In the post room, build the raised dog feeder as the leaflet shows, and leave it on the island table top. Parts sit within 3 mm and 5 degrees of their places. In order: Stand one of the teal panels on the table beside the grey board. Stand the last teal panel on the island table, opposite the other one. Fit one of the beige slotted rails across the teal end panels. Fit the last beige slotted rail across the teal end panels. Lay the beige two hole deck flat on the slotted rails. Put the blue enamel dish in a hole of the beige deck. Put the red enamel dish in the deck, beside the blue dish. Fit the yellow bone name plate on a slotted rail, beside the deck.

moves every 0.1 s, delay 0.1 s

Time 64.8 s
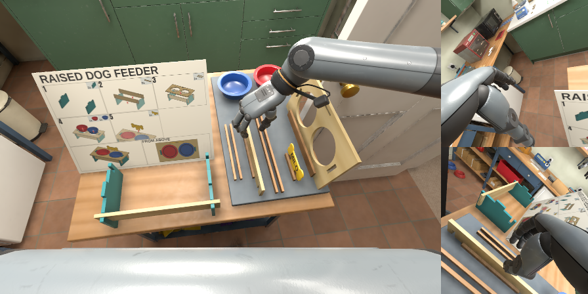C560 R524625336500600499403500474034t517522623i526572624m506572624r487540567e610548292 L375574338501600500571500429096t517513622i529394623m506393625r482393621e389504230 E500560

R501519501501509500500
R500511500500504500500
R500504499500501500500
hold
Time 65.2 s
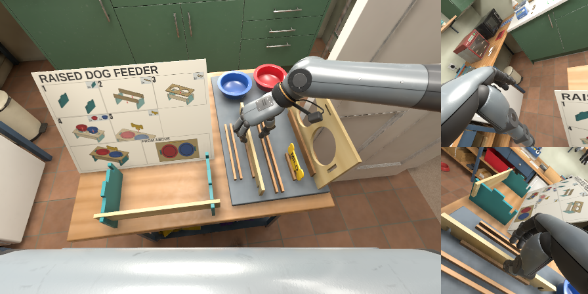C560 R524632336500600500401500485034t517522623i526572624m506572624r487540567e611550290 L375573338501600500571500429096t517513622i529394623m506393625r482393621e389504230 E500560

R500500500
Ri500501500
R500505500t500505500i500496500m500496500
R500511501500501499500
R500518501m500496500
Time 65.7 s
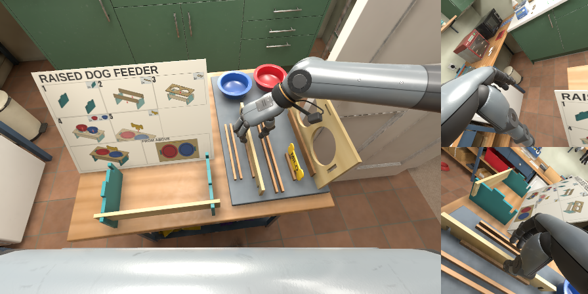C560 R524632336500600500401500485033t517523623i526572624m506572624r487540567e611551290 L375573338501600500571500429096t517513622i529394623m506393625r482393621e389504230 E500560

R500523501t500503500i500496500m500496500
R501523500501500500500t500503500m500496500
R500518500i500496500m500496500
R500511500t500503500i500496500m500495500
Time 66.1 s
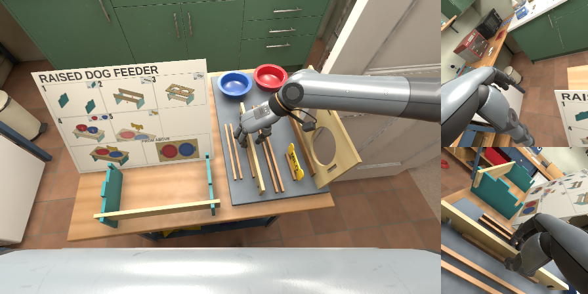C560 R524641337501600500401501486022t517528623i525567624m506566624r487540567e610555291 L375573338501600500571500429096t517513622i529394623m506393625r482393621e389504230 E500560

Rt500503500i500496500m500496500
Rt500503500i500496500m500495500
Rt500504500i500496500m500495500
Ri500496500m500495500
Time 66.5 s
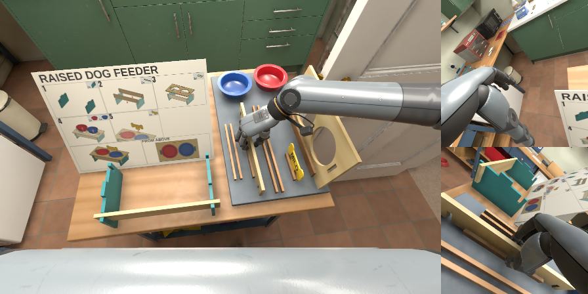C560 R524644337501600501401501486014t517531623i525562624m506561624r487540567e609557292 L375573338501600500571500429096t517513622i529394623m506393625r482393621e389504230 E500560

Rt500504500i500496500m500495500
Rt500504500i500496500m500501500
R501500500t500502500i500496500m500501499
Rt500501500i500499500m500498499
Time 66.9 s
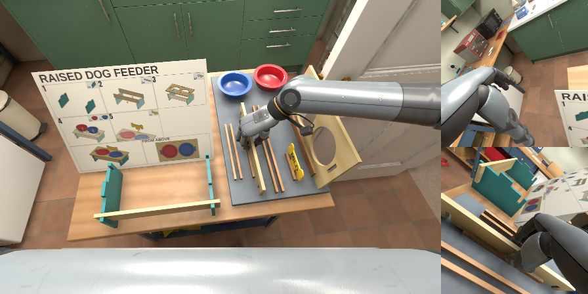C560 R524644337501600501401501486007t517534624i524558625m506558625r487540567e609557292 L375573338501600500571500429096t517513622i529394623m506393625r482393621e389504230 E500560

Rt502519493i499491496m500487495r500500498
Rt505535482i499482491m500480490r500500497
Rt507544473i498477488m500476486
Rt508542474m500477486r500498498
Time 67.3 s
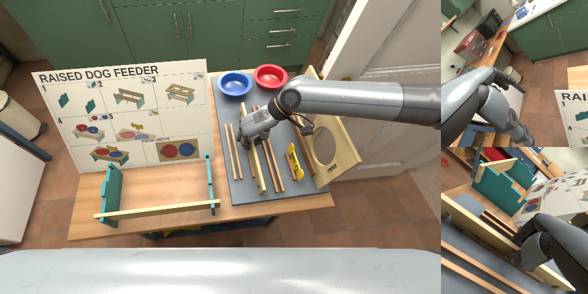C560 R524644337501600501401501486003t517537623i524556624m506556624r487540565e609557292 L375573338501600500571500429096t517513622i529394623m506393625r482393621e389504230 E500560

Rt509541474r500497495
hold
Rr500499497
hold
